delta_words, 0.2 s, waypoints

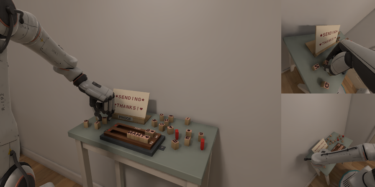R -180 385 769, 0 100 0, 100 0 -1, 6, tips 21 46 177, 22 86 179, 9 62 101, -14 57 90, -30 56 81. Base. Camera 1238, -1 33 94, 100 3 0

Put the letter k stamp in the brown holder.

R right 0 close 6t500505499i500495499m500500498r500501497l501501498
